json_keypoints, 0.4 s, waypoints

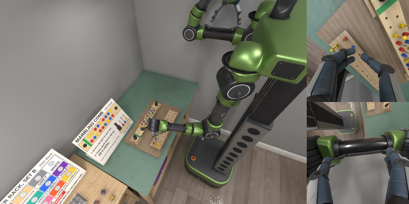R 260 -219 1526, 0 0 -100, 100 0 0, 126, tips 0 -75 146, 12 74 147, -12 74 147. L 454 360 910, 1 0 -100, 80 -60 1, 12, tips 0 15 145, 12 -14 147, -12 -14 146. Base. Camera 77 759 1898, 42 -50 -76, -83 -55 -9
{"right": {"points": [260.0, -219.0, 1645.7, 186.7, -219.1, 1525.8, 332.8, -219.1, 1525.5], "thumb": [0.0, -74.8, 145.6], "index": [11.5, 73.6, 146.7], "middle": [-11.5, 73.6, 146.7]}, "left": {"points": [453.1, 360.7, 1030.3, 467.1, 350.8, 910.5, 441.4, 370.1, 910.2], "thumb": [0.0, 15.2, 145.4], "index": [11.5, -14.3, 146.5], "middle": [-11.5, -13.8, 146.3]}, "base": [0.0, 0.0, 0.000]}

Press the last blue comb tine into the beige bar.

{"right": {"points": [260.4, -219.0, 1645.6, 187.1, -219.0, 1525.8, 333.2, -219.0, 1525.5]}, "left": {"points": [438.9, 361.6, 1016.7, 451.2, 352.4, 896.7, 425.4, 371.2, 896.8], "thumb": [0.0, 14.8, 145.4], "index": [11.5, -13.8, 146.7], "middle": [-11.5, -13.4, 146.3]}}
